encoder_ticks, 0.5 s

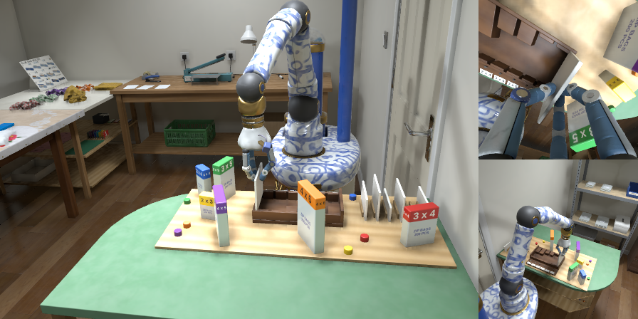R joints 9 17 -10 107 5 57 70, 463 -113 124, -1 3 -100, -1 -100 -3, 2, tips 0 -12 147, 6 5 146, -5 5 146. Torso joints 514. Base. Camera 1473 51 596, -91 -19 -38, -18 98 -5
2146,2245,1940,3264,2107,2696,2845,2,0,-12,147,6,5,146,-5,5,146,514,0,0,2048

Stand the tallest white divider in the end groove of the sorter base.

2155,2251,1942,3300,2123,2641,2825,0,0,0,140,-5,-3,138,6,-4,138,514,0,0,2048
